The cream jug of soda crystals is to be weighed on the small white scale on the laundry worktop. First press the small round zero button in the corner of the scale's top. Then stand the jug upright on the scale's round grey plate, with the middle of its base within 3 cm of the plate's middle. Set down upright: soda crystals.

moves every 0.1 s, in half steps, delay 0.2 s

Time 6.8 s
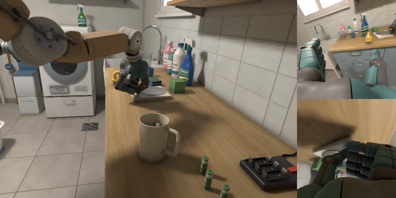C521 R488574469510589545402500521000t500500680i543509645m514509645r486509645l457509645e433514370 L356545533591507540538523410156t500597680i543407683m514407683r486407683l457407683e254529435

R499508498
R499496498t500499501
R497496497
hold
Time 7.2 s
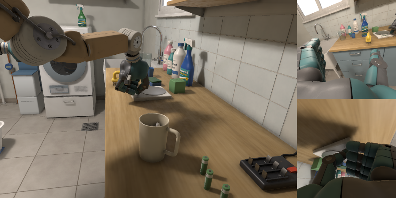C521 R488574469510589545402500521000t500501680i543509645m514509645r486509645l457509645e433514370 L356544533591507540538523410156t500597680i543407683m514407683r486407683l457407683e254529435

hold
hold
hold
R498478493t500499501
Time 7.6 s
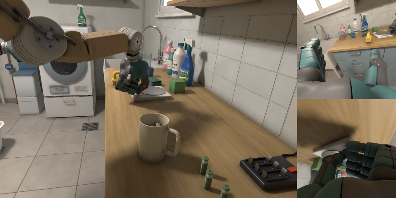C521 R488574469510589545402500521000t500501680i543509645m514509645r486509645l457509645e433514370 L356545533591507540538523410156t500597680i543407683m514407683r486407683l457407683e254529435

R499456487500502500500
R501440473500508500500
R503438459500516500500
R504446449500518500500t500501499
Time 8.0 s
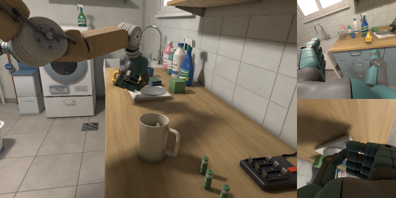C521 R488568467511589545403500523000t500500681i543509645m514509645r486509645l457509645e434514369 L356545533591507540538523410156t500597680i543407683m514407683r486407683l457407683e254529435

R504458447500516500500
R505472452500512500500
R505482460500510500500
R502490478
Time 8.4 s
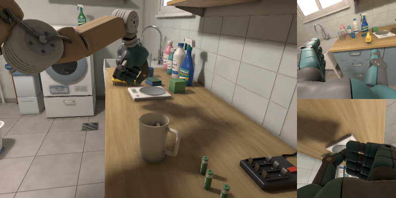C521 R489558457517589543406501534000t500500681i543509645m514509645r486509645l457509645e435516359 L356544533591507540538523410156t500597680i543407683m514407683r486407683l457407683e254529435

hold
hold
Rt500499501i500500501l500500501
Rt500486506i500508513m500508513r500508513l500508513
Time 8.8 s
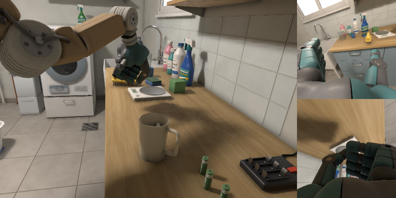C521 R490557453518589543407501537000t500501680i543509645m514509645r486509645l457509645e436516354 L356545533591508540538523410156t500597680i543407683m514407683r486407683l457407683e254529435

Rt500458511i500532533m500532533r500532533l500532533
Rt500429508i500564539m500564539r500564539l500564539
Rt500425501i500574526m500574526r500574526l500574526
Rt500439494
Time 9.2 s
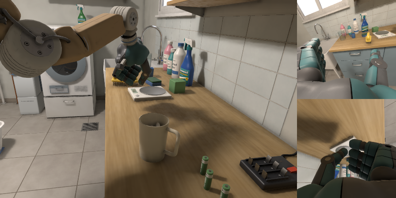C521 R490557453518589543407501537016t500483687i543525667m514525667r486525667l457525667e436516355 L356544533591507540538523410156t500597680i543407683m514407683r486407683l457407683e254529435

R499496498t500458491i500529498m500529498r500529498l500529498
Rt500471490i500511497m500511497r500511497l500511497
hold
R500494494500502500500t500492495i500499499m500499499r500499499l500499499
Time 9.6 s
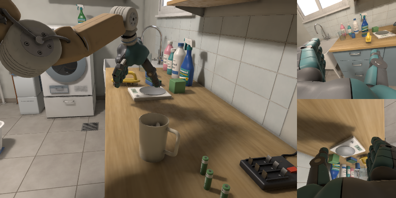C521 R490557453518589543407501537146t500418686i543590685m514590685r486590685l457590685e436516355 L356545533591507540538523410156t500597680i543407683m514407683r486407683l457407683e254529435

R500484477502508501500t500503497i500492500m500492500r500492500l500492500
R503472457502516501500t500509499i500488500m500488500r500488500l500488500
R505462435501524498500t500510499i500488500m500488500r500488500l500488500
R509454422501528498500t500510499i500489500m500489500r500489500l500489500
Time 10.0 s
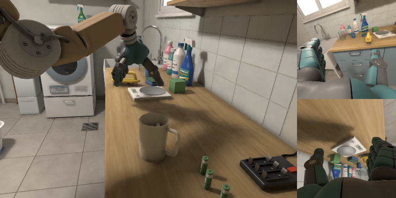C521 R490555450519588543409500541152t500409681i543587684m514587684r486587684l457587684e437517353 L356545533591507540538523410156t500597680i543407683m514407683r486407683l457407683e254529435

R509456413500530500500t500510499i500489500m500489500r500489500l500489500
R510458409502532501500t500511500i500489500m500489500r500489500l500489500
R511462406502534501500t500511500i500496500m500496500r500496500l500496500
R510468403500534500500t500504500i500496500m500496500r500496500l500496500
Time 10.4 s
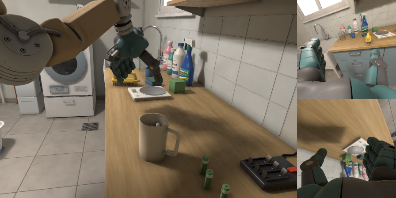C521 R493546433529588538420501560127t500421681i543573684m514573684r486573684l457573684e440515338 L356544533591507540537523410156t500597680i543407683m514407683r486407683l457407683e254529435

R510476401501534498500t500504500i500497500m500497500r500497500l500497500
R511482399501534498500t500499500i500500499m500500499r500500499l500500499
R511488399500532500500t500505500i500499500m500499500r500499500l500499500
R510494401500532500500t500501500i500498500m500498500r500498500l500498500
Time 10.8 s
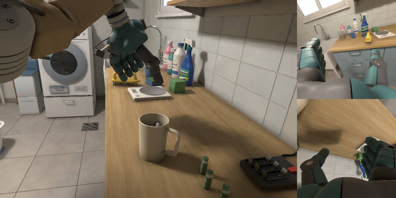C521 R495540412539587530438500578115t500427681i543568684m514568684r486568684l457568684e444507319 L356545533591507540537523410156t500597680i543407683m514407683r486407683l457407683e254529435

R511500399500534500500t500502500i500498500m500498500r500498500l500498500
R510504401500532500500t500507500i500496500m500496500r500496500l500496500
R510506403500532500500t500501500i500499500m500499500r500499500l500499500
R508508409500530500500t500505500i500497500m500497500r500497500l500497500
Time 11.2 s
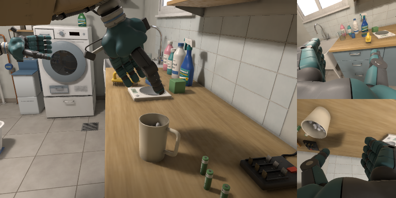C521 R499540390545587520459500591112t500429681i543567683m514567683r486567683l457567683e446492299 L357544533591507540537523410156t500597680i543407683m514407683r486407683l457407683e254529436

R507508421500522500500t500499500i500501500m500501500r500501500l500501500
R505508437498514499500
R504506449498508499500i500501500m500501500r500501500l500501500
R503504459
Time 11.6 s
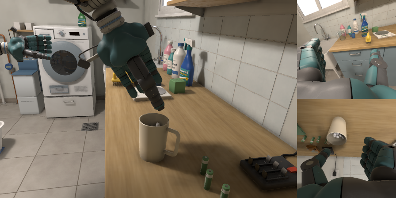C521 R501543372548587512478499597108t500432681i543565683m514565683r486565683l457565683e447474286 L357544533591507540538523410156t500597680i543407683m514407683r486407683l457407683e254529436

R501500473
R499498487
hold
hold
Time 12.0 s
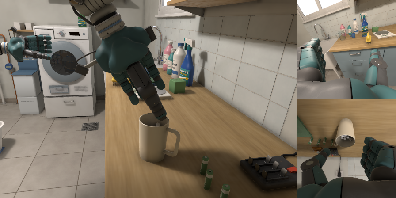C521 R502545365549587510480500598109t500431681i543566683m514566683r486566683l457566683e447463282 L357544533591508540538523410156t500597680i543407683m514407683r486407683l457407683e254529436

hold
hold
hold
R494494498
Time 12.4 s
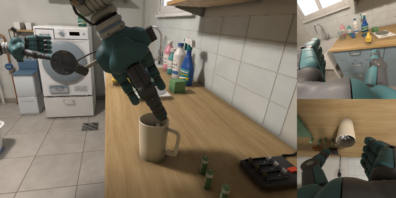C521 R502545365549587510480500598109t500431681i543566683m514566683r486566683l457566683e447463282 L357544533591508540538523410156t500597680i543407683m514407683r486407683l457407683e254529436

hold
hold
hold
R503516497t500505500i500494500m500494500r500494500l500494500
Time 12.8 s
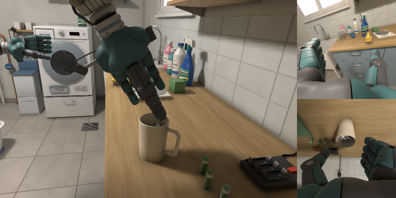C521 R502545365549587510480500598109t500431681i543566683m514566683r486566683l457566683e447463282 L357544533591508540538523410156t500597680i543407683m514407683r486407683l457407683e254529436

R507538496t500510500i500489500m500489500r500489500l500489500
R505552495t500511500i500488500m500488500r500488500l500488500
R504552495501500498500t500511500i500488500m500488500r500488500l500488500
R501548498t500511500i500495500m500495500r500495500l500495500
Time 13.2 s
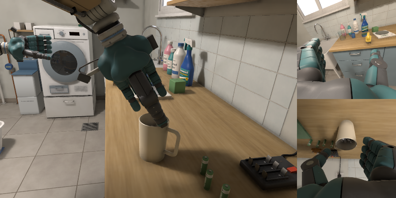C521 R504551364548587510480500598098t500435681i543559683m514559683r486559683l457559683e444471282 L357545533591508540538523410156t500597680i543407683m514407683r486407683l457407683e254529436

R498542499t500504500i500495500m500495500r500495500l500495500
R496534499t500504500i500496500m500496500r500496500l500496500
R498524499t500500499i500499500m500499500r500499500l500499500
R499510498t500505499i500499500m500499500r500499500l500499500
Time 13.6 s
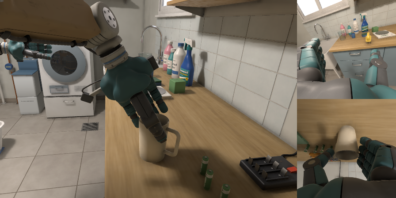C521 R504562364549587510480500598081t500444681i543551683m514551683r486551683l457551683e438488283 L357544533591508540538523410156t500597680i543407683m514407683r486407683l457407683e254529436

Rt500502500i500499500m500499500r500499500l500499500
Rt500502500
Rt500506500i500496500m500496500r500496500l500496500
Rt500505500i500495500m500495500r500495500l500495500
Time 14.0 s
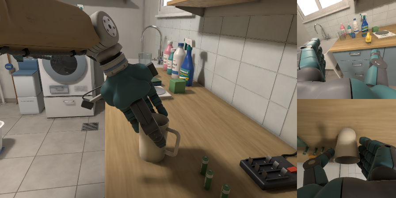C521 R504565364549587510480500598077t500447680i543550683m514550683r486550683l457550683e435492284 L357544533591508540538523410156t500597680i543407683m514407683r486407683l457407683e254529436

Rt500505500i500495500m500501500r500495500l500495500
Rt500500501i500495500m500502500r500495500l500495500
Ri500495500r500495500l500495500
hold
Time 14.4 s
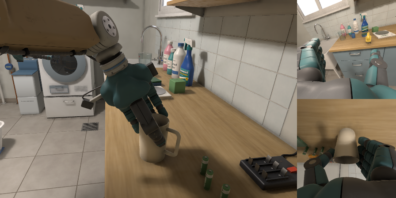C521 R504565364549587510480500598071t500450680i543547684m514547684r486547684l457547684e435492284 L357544533591508540538523410156t500597680i543407683m514407683r486407683l457407683e254529436

Ri500495500r500495500l500495500
Rt500500499i500495500r500495500l500495500
Rt500500499i500495500r500495500l500495500
Ri500495500r500495500l500495500
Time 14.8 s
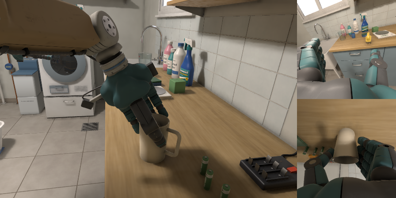C521 R504565364549587510480500598071t500448681i543545684m514545684r486545684l457545684e435492284 L357544533591508540538523410156t500597680i543407683m514407683r486407683l457407683e254529436

Ri500495500r500495500l500495500
Ri500495500r500495500l500495500
Rt500501500i500495500r500495500l500495500
Ri500494500r500494500l500494500
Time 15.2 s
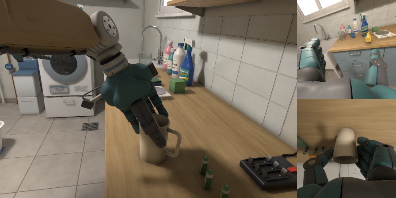C521 R504565364549587510480500598071t500446680i543544684m514544684r486544684l457544684e435492284 L357544533591508540538523410156t500597680i543407683m514407683r486407683l457407683e254529436

Rt500501500
hold
Rt500501500
Rt500501500i500494500r500494500l500494500
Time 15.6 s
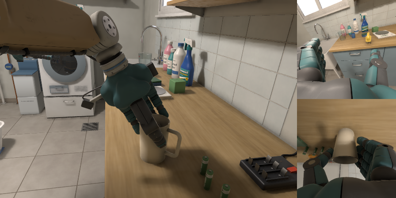C521 R504565364549587510480500598071t500446680i543542684m514543684r486542684l457542684e435492284 L357544533591508540538523410156t500597680i543407683m514407683r486407683l457407683e254529436

Rt500502500i500499500m500499500r500499500l500499500
Rt500509499i500496499m500496499r500496499l500496499
Rt500517498i500493498m500493498r500493498l500493498
Rt500520497i500491498m500492498r500492498l500491498
